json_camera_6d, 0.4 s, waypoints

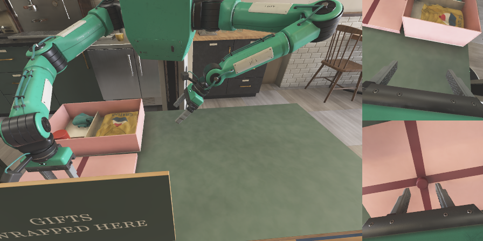R -369 185 541, 1 79 61, -100 5 -5, 56. L -14 -36 722, -65 64 42, -9 -61 79, 109. Base. Camera 541, -2 -79 -61
{"right": {"position": [-0.369, 0.185, 0.541], "rotation": [0.068, 0.611, -0.789, -0.998, 0.051, -0.046], "gripper": 0.056}, "left": {"position": [-0.014, -0.036, 0.722], "rotation": [-0.757, -0.473, -0.451, -0.090, -0.608, 0.789], "gripper": 0.109}, "base": [0.000, 0.000, 0.000]}

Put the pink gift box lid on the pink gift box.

{"right": {"position": [-0.369, 0.193, 0.546], "rotation": [0.069, 0.605, -0.793, -0.998, 0.052, -0.048], "gripper": 0.052}, "left": {"position": [-0.015, -0.037, 0.722], "rotation": [-0.758, -0.472, -0.450, -0.090, -0.607, 0.789], "gripper": 0.109}, "base": [0.000, 0.000, 0.000]}
